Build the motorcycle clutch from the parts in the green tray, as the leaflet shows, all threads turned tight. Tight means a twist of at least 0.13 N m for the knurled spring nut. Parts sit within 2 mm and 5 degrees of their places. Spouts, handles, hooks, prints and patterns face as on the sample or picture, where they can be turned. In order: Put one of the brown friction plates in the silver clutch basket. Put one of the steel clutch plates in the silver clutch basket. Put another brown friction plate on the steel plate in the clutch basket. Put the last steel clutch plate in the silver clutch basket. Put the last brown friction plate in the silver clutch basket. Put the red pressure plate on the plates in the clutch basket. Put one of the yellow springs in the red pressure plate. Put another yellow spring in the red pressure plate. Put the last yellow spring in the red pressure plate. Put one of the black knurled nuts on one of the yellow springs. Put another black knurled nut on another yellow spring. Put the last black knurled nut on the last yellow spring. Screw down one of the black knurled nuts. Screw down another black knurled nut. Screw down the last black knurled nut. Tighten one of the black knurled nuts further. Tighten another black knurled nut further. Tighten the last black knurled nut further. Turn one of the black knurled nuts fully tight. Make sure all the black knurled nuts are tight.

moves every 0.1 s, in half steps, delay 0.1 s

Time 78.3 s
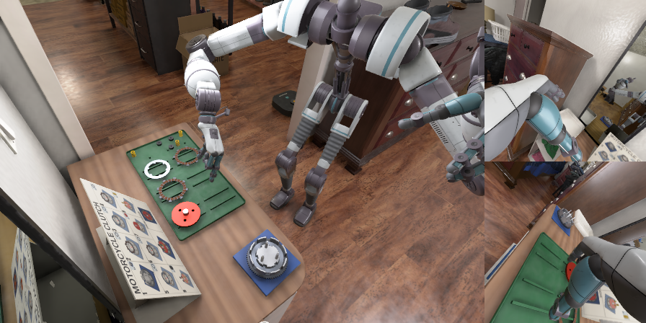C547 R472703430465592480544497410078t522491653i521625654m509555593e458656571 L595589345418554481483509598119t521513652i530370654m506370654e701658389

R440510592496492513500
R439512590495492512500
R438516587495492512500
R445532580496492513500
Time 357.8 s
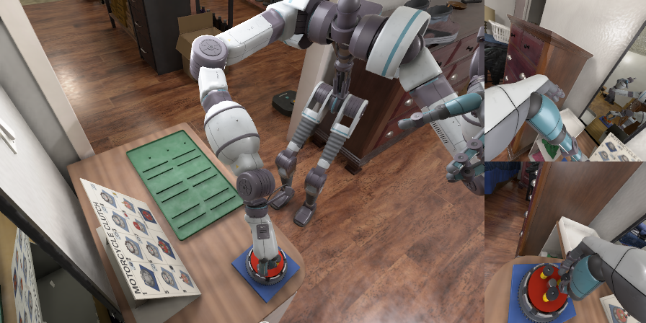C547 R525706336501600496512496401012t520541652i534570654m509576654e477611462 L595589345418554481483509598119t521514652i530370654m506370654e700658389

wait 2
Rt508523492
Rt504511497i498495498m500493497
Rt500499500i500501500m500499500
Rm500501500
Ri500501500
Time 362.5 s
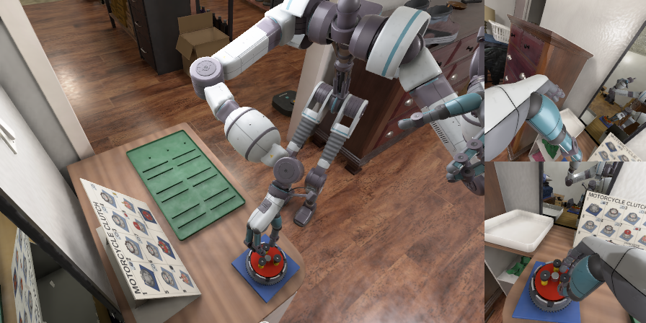C547 R528706348514594468414496449023t521536653i534580654m509579655e475633469 L595589345418554481483509598119t521514652i530370654m506370654e701658389

Rt500501500i500496500m500494500
R500500500i500496500m500499499
Ri500495500m500500499
Rt501508498i499499499m500496498
Rt502517495i499495498m500492497
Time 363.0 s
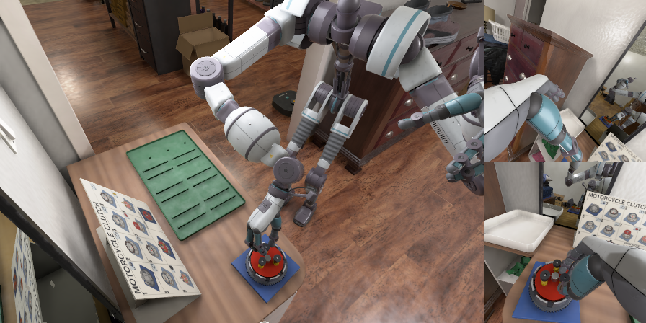C547 R528706348514594468414496449017t521538654i534575655m509576654e475633469 L595589345418554481483509598119t521514652i530370654m506370654e701658389

Rt502518495m500491497
Rt502519495i499493498m499491497
Rt502519494i498492497m499490496
hold
hold
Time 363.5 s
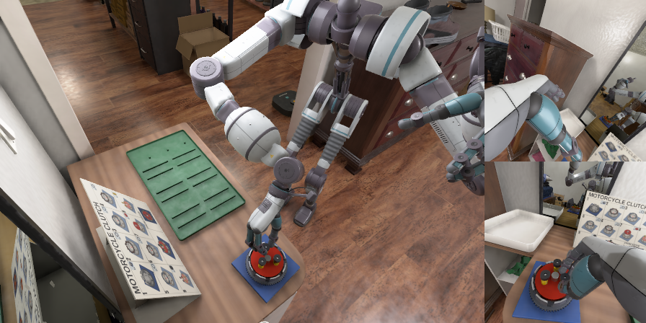C547 R528706348514594468414496449014t521540653i534575654m509575654e475633469 L595589345418554481483509598119t521514652i530370654m506370654e701658389

hold
Rt502522493i499491497m500489496
Rt502524491i499489496m499488495
Rt503527490i498488496m499487494
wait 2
R500500500500510500500m500487495
R500500500500524500500
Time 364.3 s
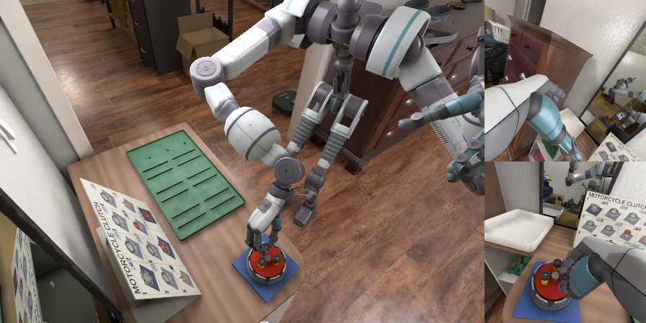C547 R528706348514594468414496449013t521541653i533575654m508574654e475633469 L595589345418554481483509598119t521514652i530370654m506370654e701658389

R503500500500536500500
R503500500500540500500e540514466
R503500500501542501500
R503500500501542501500
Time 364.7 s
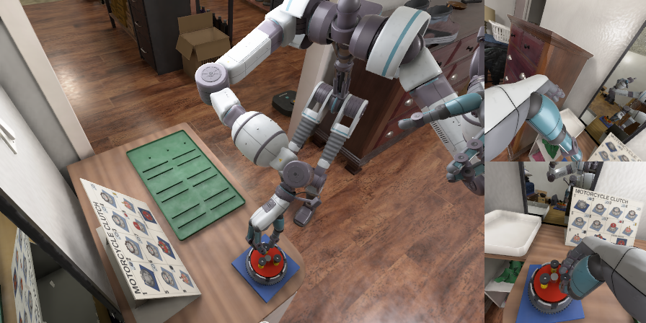C547 R529706348508594466405497470013t518541653i534574654m509575655e481636464 L595589345418554481483509598119t521514652i530370654m506370654e701658389

R503502500500540500500
R501502499500540500500t509525491m499485493e545514468
R500500500500532503500
R501500499500518503500t511526491
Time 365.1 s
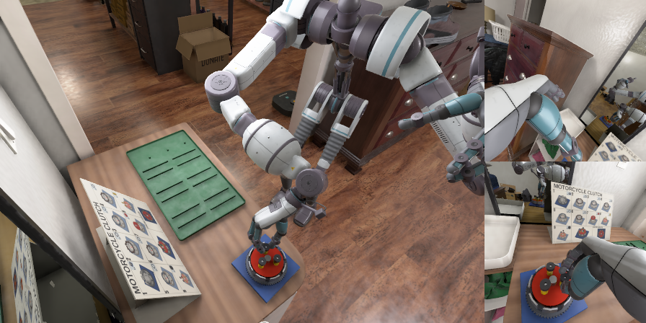C547 R529706348498594466400497499013t516541652i534575654m510575655e490640458 L595589345418554481483509598119t521514652i530370654m506370654e701658389

hold
hold
hold
R499500499500512500500t512526491
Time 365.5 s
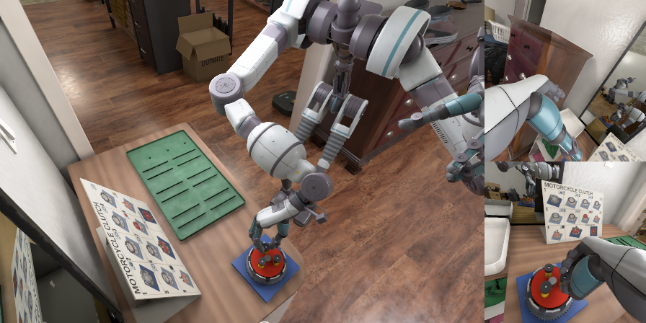C547 R529706348494594466400496506013t516541652i534575654m510575655e493640456 L595589345418554481483509598119t521514652i530370654m506370654e700658390

R501500499500522500500
R501502499500528500500
R503500497500526500500
R500500497499518501500t512526491i497487495m498488495
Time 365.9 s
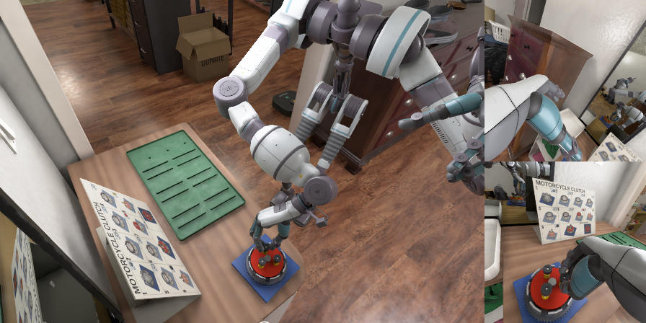C547 R529706348489594468402496522012t517542652i534575654m510573654e499643453 L595589345418554481483509598119t521514652i530370654m506370654e701658389

hold
hold
R500500500500500500500
Rt514526491i498486494
hold
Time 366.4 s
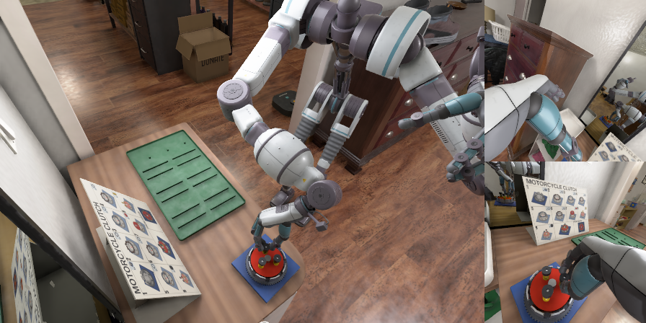C547 R529706348487594468404496526012t517542652i534576655m508572654e501643452 L595589345418554481483509598119t521514652i530370654m506370654e701658390

hold
Rt512522493i497487496m500492497
Rt505509498i498494499m500497499
Rt499500500i499500500m500501500
Rt500499500
Rt500499500i500501500m500501500
hold
Rt501498500i500502500m500502500
Rt501497499i500504499m500504499
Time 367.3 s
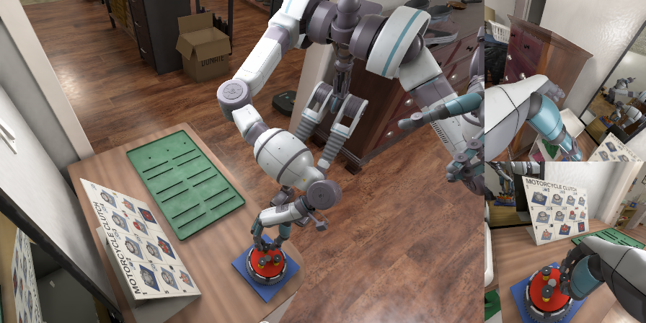C547 R529706348487594468404496527016t517539653i534578655m508574654e501643452 L595589345418554481483509598119t521514652i530370654m506370654e700658390

Rt502497499
Rt501498500i500501500m500503500
Rt502499501m500503501
Rt502499501
Rm501502501
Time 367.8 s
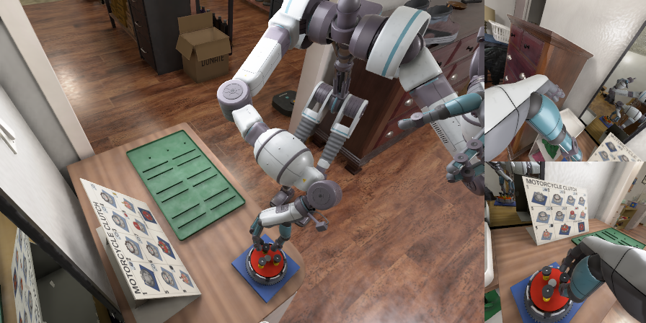C547 R529706348487594468404496527024t519536653i534580654m508579654e501643452 L595589345418554481483509598119t521514652i530370654m506370654e700658390

Rt502500500
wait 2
R499490499t501497500i499503500m500503500
R499476499t500493500i499507500m500507500
R499452499t500490500i500510500m500510500
R500432500t500489500i500511500m500511500e487466493
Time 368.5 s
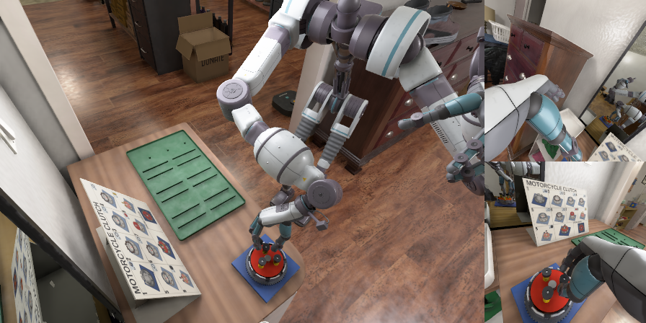C547 R529703348487594468404496527029t521533653i534583654m509583654e500642452 L595589345418554481483509598119t521514652i530370654m506370654e700658390

R503414503t500488500i500511500m500511500e484456494
R503414506t500490500i500509500m500510500e486458495
R503430506i500506500m500506500e490466496
R502454504
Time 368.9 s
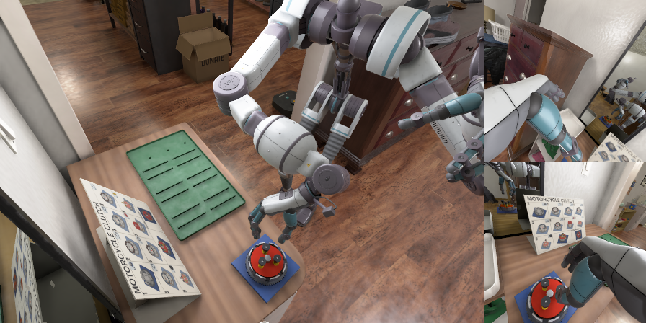C547 R529687348487594468404496527056t521520653i534596655m509596655e497635451 L595589345418554481483509598119t521514652i530370654m506370654e700658390

R500476503
hold
hold
hold
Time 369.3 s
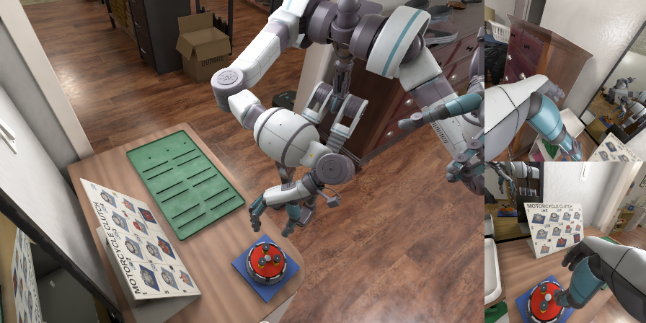C547 R530681349487594468404496527061t521517653i534599655m509599655e496632451 L595589345418554481483509598119t521514652i530370654m506370654e700658390

hold
hold
hold
hold
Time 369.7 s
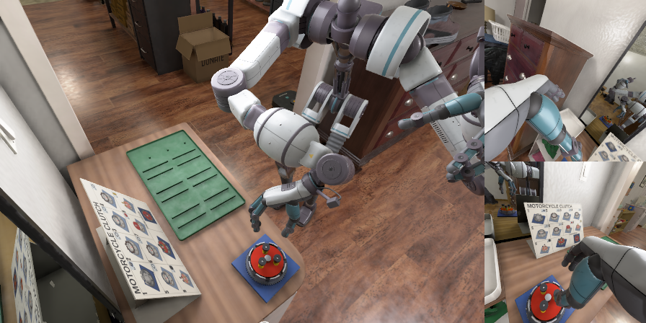C547 R529681349487594468404496527062t521517653i534599655m509599655e496632451 L595589345418554481483509598119t521514652i530370654m506370654e700658390

hold
hold
hold
hold
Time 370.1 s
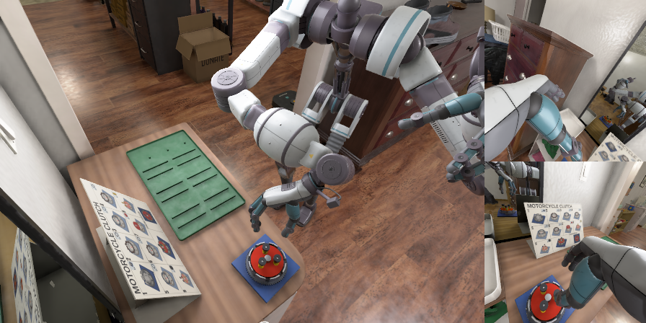C547 R529681349487594468404496527062t521517653i534599655m509599655e496632451 L595589345418554481483509598119t521514652i530370654m506370654e700658390

done
